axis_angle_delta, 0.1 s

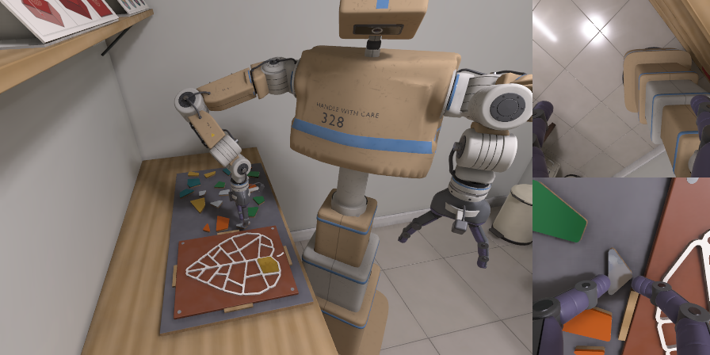R 226 -321 51, 0 0 -100, 65 76 0, 20, tips 0 -19 146, 0 18 147. L 324 261 284, 0 0 -100, 0 -100 0, 126, tips 0 75 146, 0 -74 147. Base. Camera 868 157 753, -72 -42 -55, -49 87 -3

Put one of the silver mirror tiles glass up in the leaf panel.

right position: 0.0 -0.1 -0.9; gripper: 1.9; thumb: 0.0 0.0 0.0; index: 0.0 0.0 0.0
left position: 0.0 0.0 0.0; rotation: -0.38 -0.93 0.02 0.1
base: 0.0 0.0 0.0
